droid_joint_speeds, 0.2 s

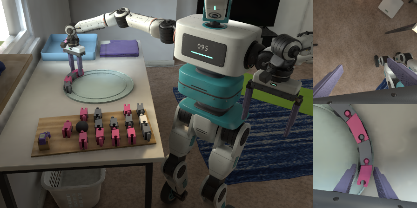R joints 76 96 -100 46 -71 74 -60, 198 -794 40, 0 0 -100, 12 -99 0, 50. L joints 2 119 15 122 123 -89 35, 319 353 276, 0 0 -100, 0 -100 0, 128. Torso joints 373. Base. Camera 1151 555 821, -67 -52 -53, -63 78 3

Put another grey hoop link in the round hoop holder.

[0.41, 0.34, 0.46, 0.64, -0.72, 0.52, 0.37, 0.61, -0.01, 0.02, 0.02, -0.01, 0.02, 0.00, 0.00, 0.00, -0.005, 0.000, 0.000, 0.00]
